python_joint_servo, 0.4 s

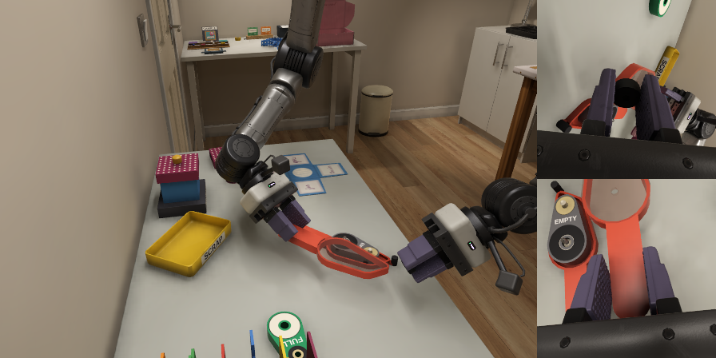R joints -23 22 -12 102 72 -70 85, 225 -158 78, -2 80 -60, 100 3 0, 31. L joints -27 28 -44 110 -21 -18 110, 198 60 87, 59 -56 -57, 37 -44 82, 22. Torso joints 654. Base. Camera 703 209 519, -65 -58 -49, -65 76 -3
right.servo_j([-0.398, 0.390, -0.205, 1.773, 1.254, -1.214, 1.486])
right.gripper.move(0.031)
left.servo_j([-0.468, 0.485, -0.769, 1.915, -0.361, -0.315, 1.912])
left.gripper.move(0.022)
torso.move(0.654)
base.move(0.000, 0.000, 0.000)

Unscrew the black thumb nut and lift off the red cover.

right.servo_j([-0.349, 0.365, -0.222, 1.693, 1.251, -1.206, 1.453])
right.gripper.move(0.000)
left.servo_j([-0.461, 0.525, -0.757, 1.917, -0.340, -0.295, 1.930])
left.gripper.move(0.000)
